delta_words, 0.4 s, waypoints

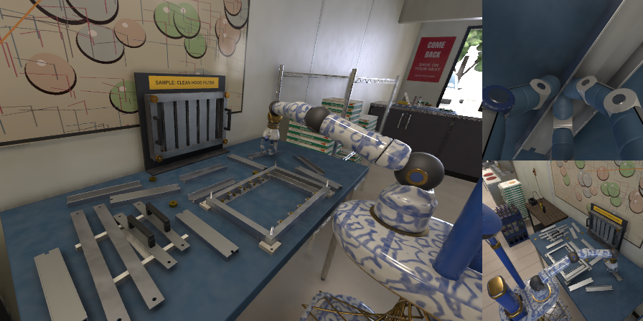R 178 422 1124, -4 100 6, -59 -7 80, 2, tips 0 -11 147, 6 4 147, -7 5 147. Base. Camera 1301, 3 39 92, 100 -7 0

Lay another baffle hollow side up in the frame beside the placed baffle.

R up 14 ccw 1 open 10t500520489i480488484m522487484 B500500500
